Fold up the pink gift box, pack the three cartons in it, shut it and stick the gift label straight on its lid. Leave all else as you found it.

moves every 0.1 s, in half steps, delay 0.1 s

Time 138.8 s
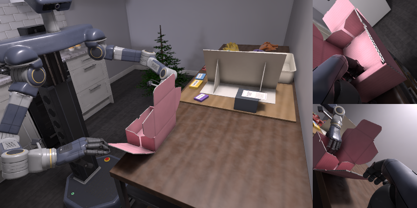C530 R438622378554580527571440536070t515504625i521590625m504589625r488590622l472591609e339618399 L496642456508600495545501590045t515484624i521424625m504423625r487422621l473420609e480587551

R514550508498498506500
R533542541500496502500
R540506555500492500500e510508504
R540470551500490500500
R538452547500488500500
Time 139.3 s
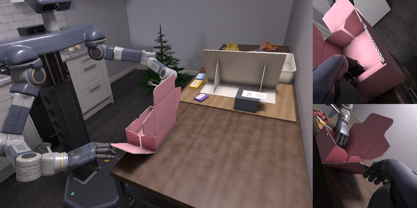C530 R443628385550582528571442540070t515504625i521590625m504589625r488590622l472591609e342620399 L496642456508600495545501590045t515484624i521424625m504423625r487422621l473420609e480587551

R538454549500486500500
R542460553500482500500
R546470555500480500500e537478471 Li502480501
R546480555500480500500e539478475
R544490553502480500500e543486483
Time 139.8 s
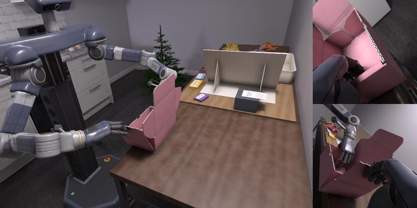C530 R453617400545582535564443551070t515504625i521589625m504589625r488590622l472591609e351615392 L496642456508600495545501590045t515484624i521424625m504423625r487422621l473420609e480587551

R544498553502482500500e544492491
R542506551500484500500e542494495
R540518549500486500500e538500501
R535528545500488500500e534506505
R527534535e522510509
